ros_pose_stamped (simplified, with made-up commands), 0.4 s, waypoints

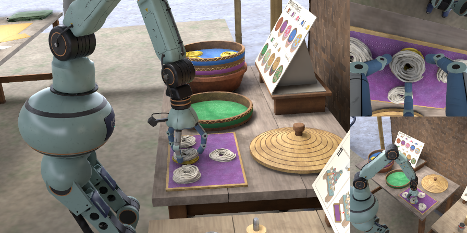R 337 -280 32, 0 0 -100, 31 95 0, 75, tips 0 -45 146, 39 23 146, -39 22 146. Base. Camera 387 -1579 690, -5 92 -38, 100 2 -8
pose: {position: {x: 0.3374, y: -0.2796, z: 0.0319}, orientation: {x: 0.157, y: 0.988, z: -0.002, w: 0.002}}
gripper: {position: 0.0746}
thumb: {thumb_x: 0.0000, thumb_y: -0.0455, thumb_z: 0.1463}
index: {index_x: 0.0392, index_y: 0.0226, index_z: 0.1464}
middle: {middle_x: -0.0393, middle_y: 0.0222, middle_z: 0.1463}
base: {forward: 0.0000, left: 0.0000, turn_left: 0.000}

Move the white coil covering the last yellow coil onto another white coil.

pose: {position: {x: 0.3373, y: -0.2796, z: 0.0325}, orientation: {x: 0.157, y: 0.988, z: -0.002, w: 0.002}}
gripper: {position: 0.0561}
thumb: {thumb_x: 0.0000, thumb_y: -0.0269, thumb_z: 0.1428}
index: {index_x: 0.0168, index_y: 0.0094, index_z: 0.1400}
middle: {middle_x: -0.0168, middle_y: 0.0088, middle_z: 0.1401}
